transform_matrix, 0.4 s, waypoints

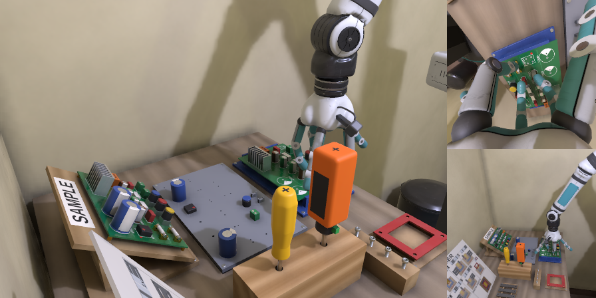R 480 28 66, 0 0 -100, 57 -82 0, 36, tips 0 -23 147, 112 -37 129, 20 26 151, -13 18 146, -111 -36 131. Base. Camera 790 604 420, -16 -88 -45, -98 19 -3
matrix: 0.821 0.571 -0.001 0.480 0.571 -0.821 -0.005 0.028 -0.004 0.003 -1.000 0.066; gripper: 0.036; thumb: 0.000 -0.023 0.147; index: 0.112 -0.037 0.129; middle: 0.020 0.026 0.151; ring: -0.013 0.018 0.146; little: -0.111 -0.036 0.131
base: 0.000 0.000 0.000

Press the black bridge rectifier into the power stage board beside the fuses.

matrix: 0.336 0.942 0.002 0.613 0.942 -0.336 0.002 0.034 0.002 0.001 -1.000 0.070; gripper: 0.031; index: 0.113 -0.037 0.129; middle: 0.015 0.020 0.147; ring: -0.014 0.019 0.146; little: -0.114 -0.037 0.128
